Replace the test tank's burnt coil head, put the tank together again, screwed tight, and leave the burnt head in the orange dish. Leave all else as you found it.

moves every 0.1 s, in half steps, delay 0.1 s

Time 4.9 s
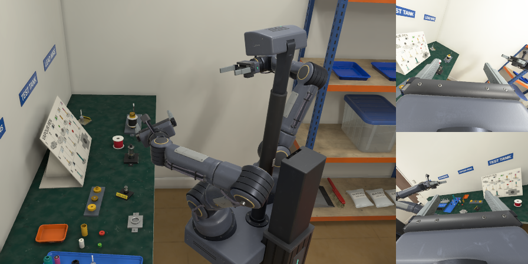C530 R535652657412507452456528585110e613635613 L465664564479507598589461522110e539654461

B550447547
B548449545
B548449545
B545452542
B540457538
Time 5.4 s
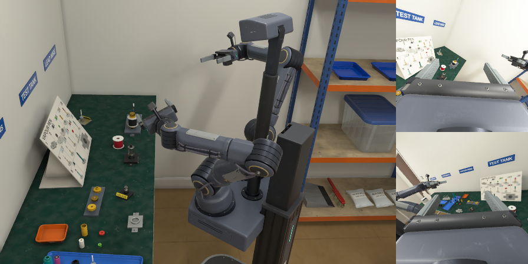C530 R516652688421507439442528577110e600635657 L461664585464507593585461536110e552654495

B536461535
B530467529
B524473523
B516481515
B510488510
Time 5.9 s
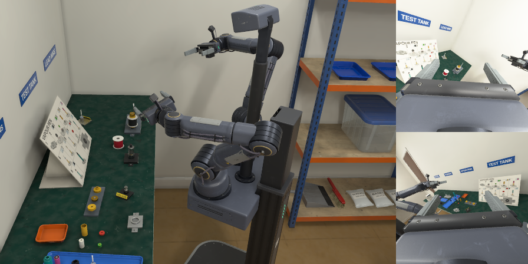C530 R499653708429507430434528570110e586635686 L457664600453507588580461545110e557654520

hold
hold
hold
hold
hold
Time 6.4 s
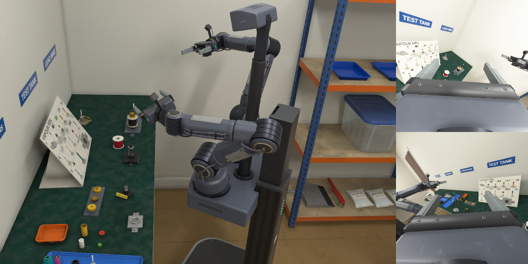C530 R497652710430507429433528569110e584635690 L456664601452507587579461547110e558654524

hold
hold
E501501
E514513
E541538
E575569
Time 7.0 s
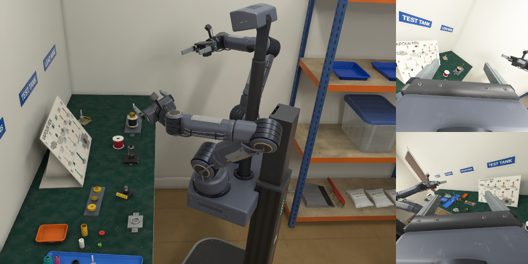C530 R497652710430507429433528569110e584635690 L456664601452507587579461547110e558654524

E603594
E613604
E602594
E573568
hold
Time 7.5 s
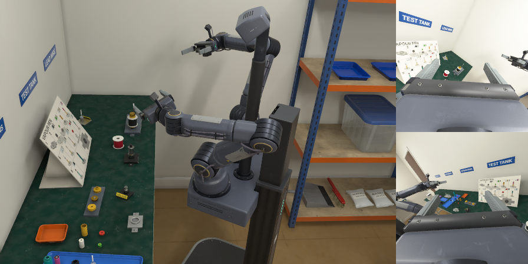C530 R497652710430507429433528569110e584635690 L456664601452507587579461547110e558654524

hold
hold
hold
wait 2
L496510510494500498460
L490522520488500498460
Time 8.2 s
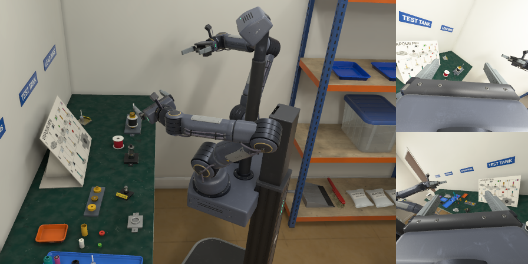C530 R497652710430507429433528569110e584635690 L456664601452507587579461547110e558654524

L487530526476502511460
L487534528465506529500
L487538534449514551500
L485540538439520565460
L483544540432526576470
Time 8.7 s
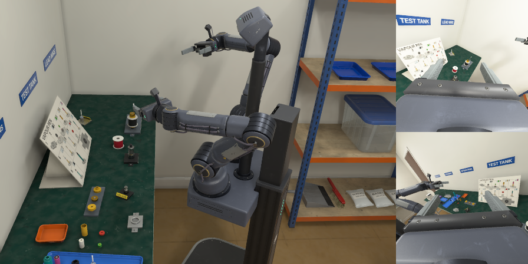C530 R497652710430507429433528569110e584635690 L453672608453520586586488550085e551649524

L481546540430532580500
L481546540430538580500
L481546540430542578500
L483544540432546574500
L485544540432548574500
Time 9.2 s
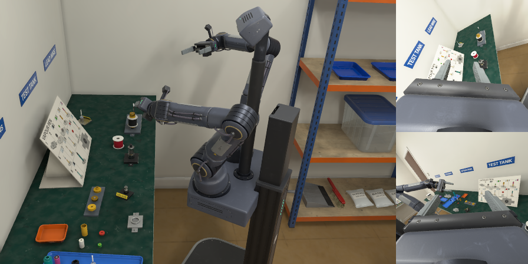C530 R497652710430507429433528569110e584635690 L448684619457541580574567506055e534642525

L485546538434554572500
L483546538436558569500
L483544538437562565500
L483544540437566565500
L485544538437570561500
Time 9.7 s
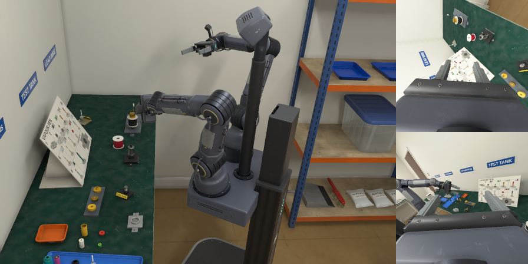C530 R497652710430507429433528569110e584635690 L444695629462560570509578438055e518635534

L485544538441574557500
L485544538441578555500
L485544536443580553500
L485542536445584549500
L485542536449586545500
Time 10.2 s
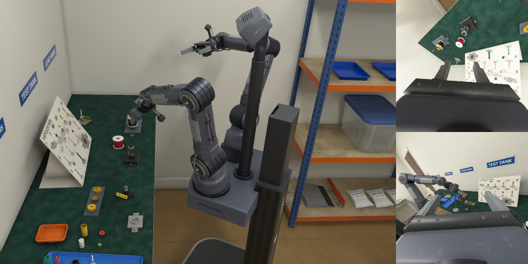C530 R496653710430507429433528569110e584635690 L439707640469577556432524431055e501631549

L485542536451588541500
L485542536453592539500
L485544538453596537500
L485542536455598533500
L485542536459600529500
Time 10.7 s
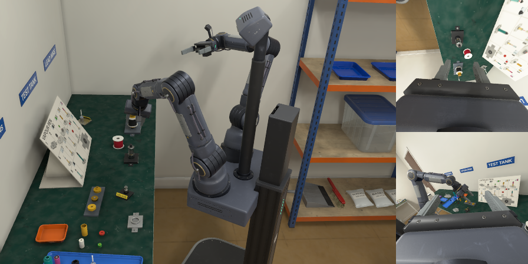C530 R496653711430507429433528569110e584635690 L435718650478589540403475503055e485633565

L485540534461602525500
L485542534462604521500
L487542534464604517500
L487544534468608515500e445548561
L487542532472606511500
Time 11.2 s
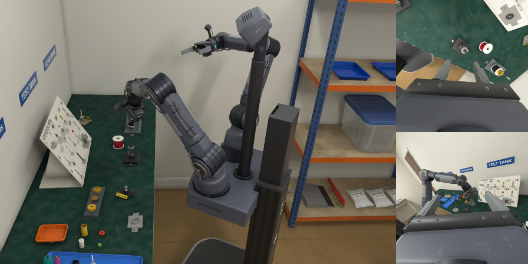C530 R496653711430507429433528569110e584635691 L431729659488597522452475584055e468643580

L489542530474608509500
L489544528476610505500
L489544524480608502500
L490546522484602500500
L494544518488584498500
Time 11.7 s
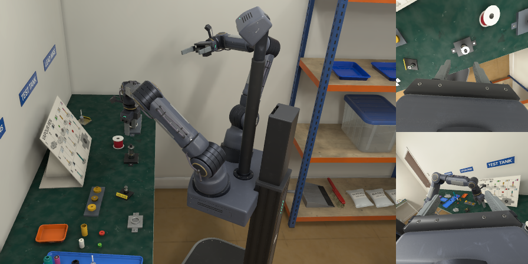C530 R496653711430507429433528569110e584635691 L428741667496600507543496590055e456658594

L494542512492564498500
L496536506496536498500
L498534502498516498500
L502526500
L502518498
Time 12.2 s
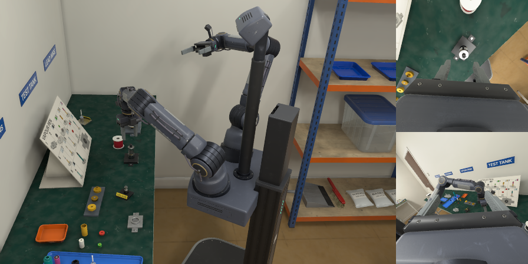C530 R496653711430507429433528569110e584635691 L426751671500600500580500559055e451668600

hold
hold
L500498498
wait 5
L502496496
hold
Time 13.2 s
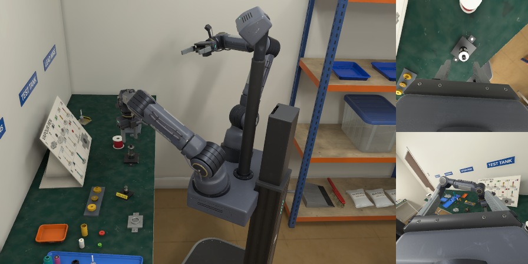C530 R496653711430507429433528569110e584635691 L426754671500600500580500560055e450669601

hold
hold
L502516498
L504534500
L504552502
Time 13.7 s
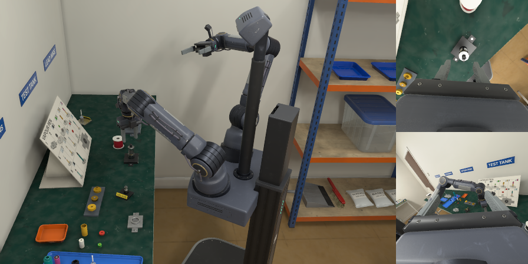C530 R496653711430507429433528569110e584635691 L426754671500600500580500560055e450669601

L502558502
L502556502
L504548502
L502532500500500502500
L502520498
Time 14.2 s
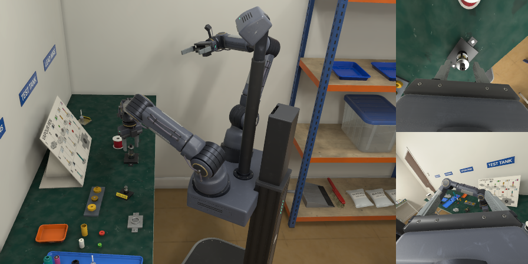C530 R496653711430507429433528569110e584635691 L427768672500600500580500560055e448676604

L500508498
hold
hold
L502498498500500500460
L502498498500500500460
L502498498500500500460
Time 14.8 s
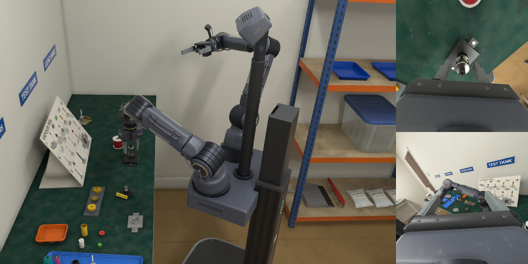C530 R496653711430507429433528569110e584635691 L427771672500600500580500560055e448677605

L500498498500500500460
L500498498500500500466
hold
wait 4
L500498498500486500500
L500498498500470500500
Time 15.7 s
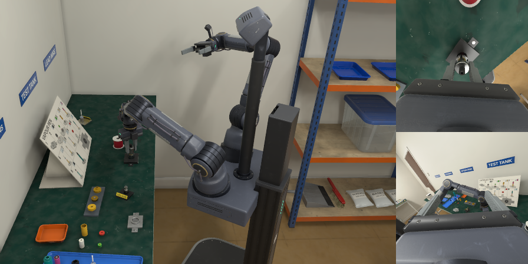C530 R496653711430507429433528569110e584635691 L427771672500600500580500560031e448677605

L500498498500452500500
L500498498500434500500
L500498498500412500500
L500498498500394500500
L500498498500386500500
